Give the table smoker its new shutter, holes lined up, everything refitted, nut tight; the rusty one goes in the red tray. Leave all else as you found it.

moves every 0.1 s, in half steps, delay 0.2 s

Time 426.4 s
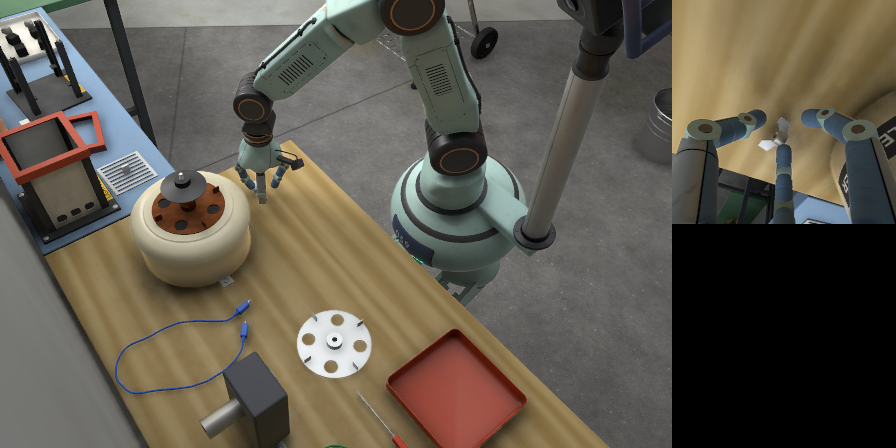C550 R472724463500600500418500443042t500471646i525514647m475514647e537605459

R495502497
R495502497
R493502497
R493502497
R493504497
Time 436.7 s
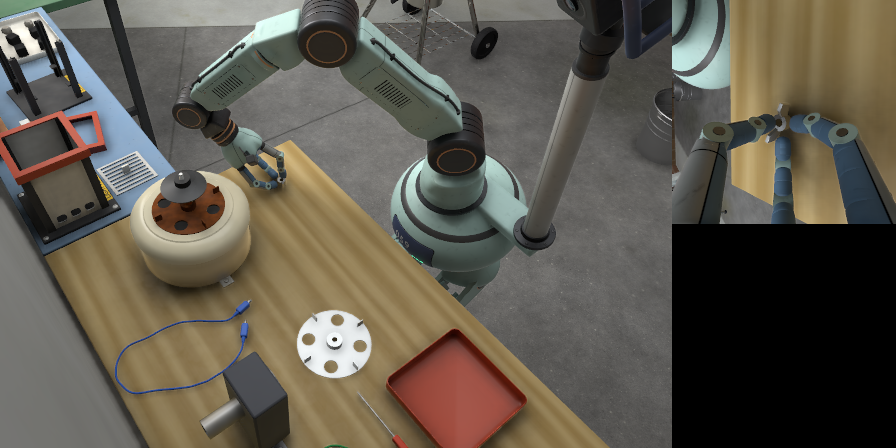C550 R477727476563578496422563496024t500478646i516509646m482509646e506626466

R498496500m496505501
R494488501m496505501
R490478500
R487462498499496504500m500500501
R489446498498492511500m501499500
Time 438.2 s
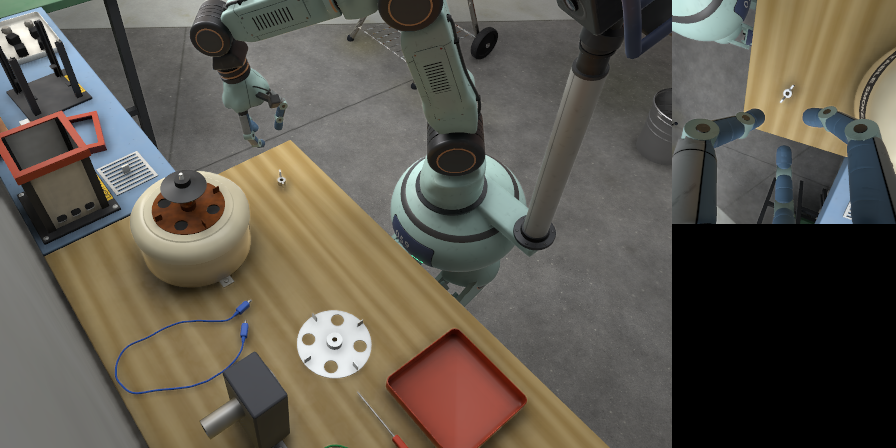C550 R473688474526597504410525465046t500469646i527515646m473516647e540603461

R475436464494474524500
R466442454496472521500
R458454443496470519500
R450466430495470517500
R441480420496470511500
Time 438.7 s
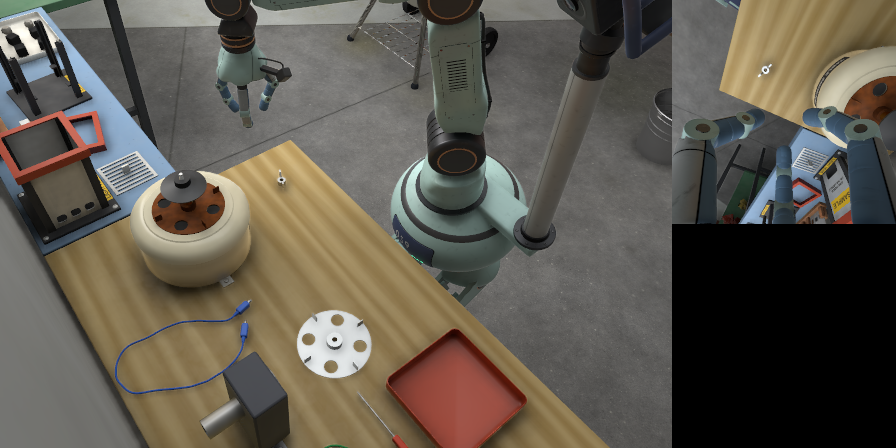C550 R467670465501600502418502443046t500469646i527515646m473516647e552600460

R436490415497470507500
R434498415499472506500
R436504415499474504500
R441516420500478498500
R448530431501480494500
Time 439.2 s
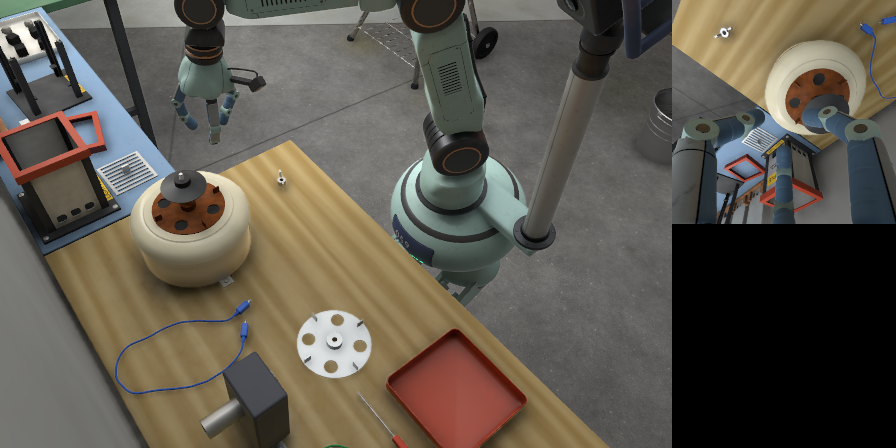C550 R451665444492600499438494422046t500469646i527515646m473516647e542603457

R467542458502486489500
R486548482504494487500
R495544497
R500538500
R502532500
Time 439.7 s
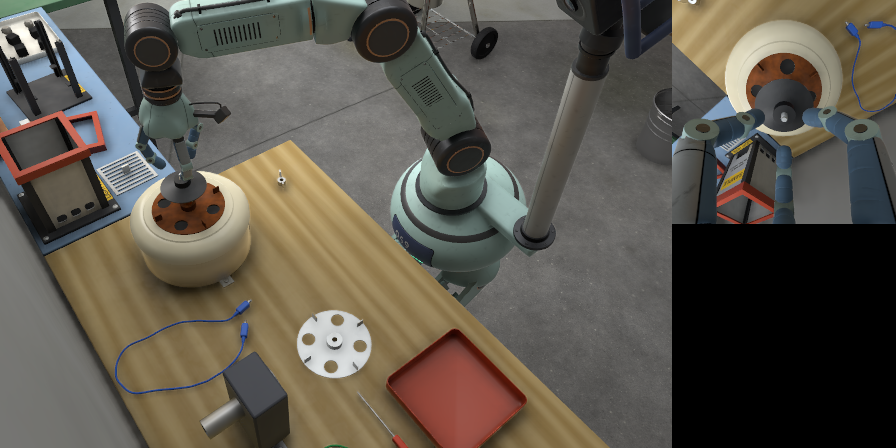C550 R440673429499600500450500413046t500469646i527515646m473516647e524613451

R500526500
R500514500
hold
hold
hold
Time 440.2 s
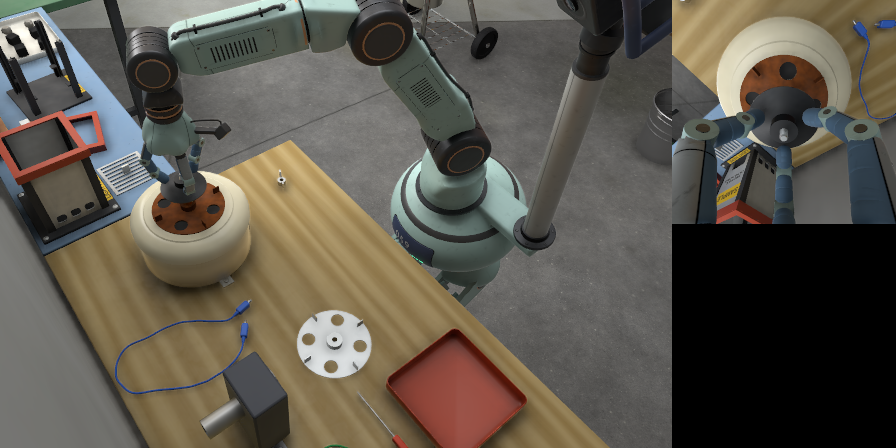C550 R440681429500600500450500414046t500469646i527515646m473516647e524614451

Rt500504501i496498501m505497500
hold
R500502500t500504500i496498500
Rt500506500i495497500m505497500
Rt500506500i495497500m505497500
Rt500505500i495497500
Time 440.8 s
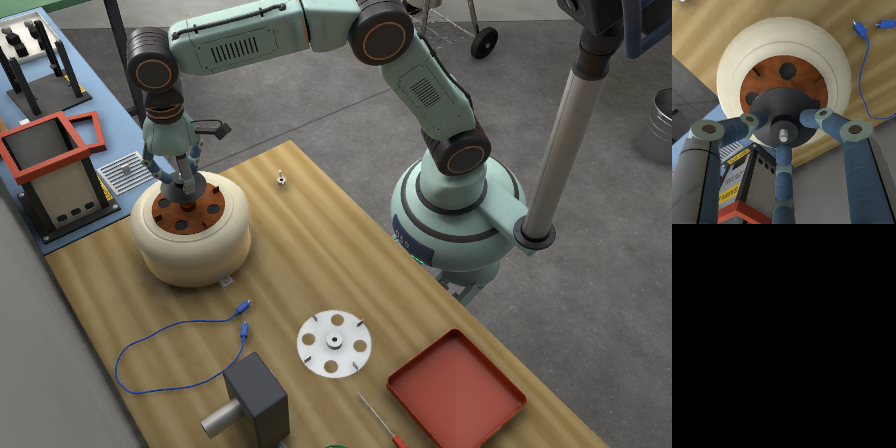C550 R440681429500600500450500414038t500473647i524513647m478513647e524613451

Rt500505500i495497500m505497500
Rt500505500i495497500m502499500
Rt500501499i498499499m502499499
Rt500505497i492496496m508495496
Rt500510495i486492492m514491492
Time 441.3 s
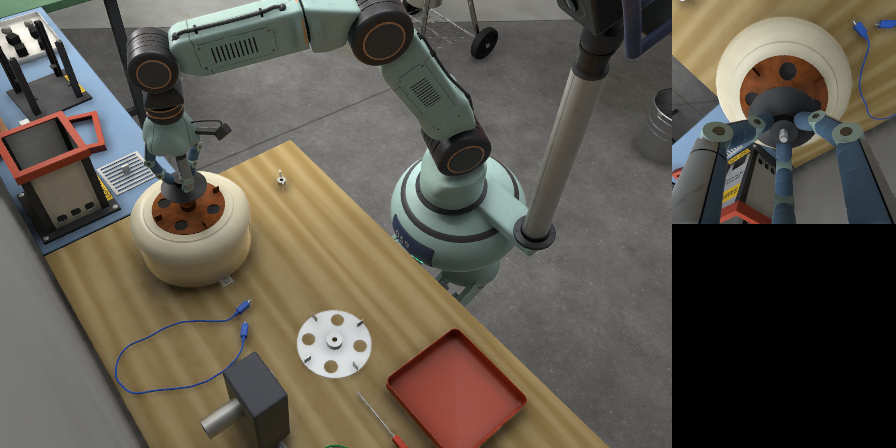C550 R440681429500600500450500414026t500480647i518510648m482511648e524613451

Rt500514494i483490490m518490490
Rt500513494m517491491
hold
R500496500
R500486500
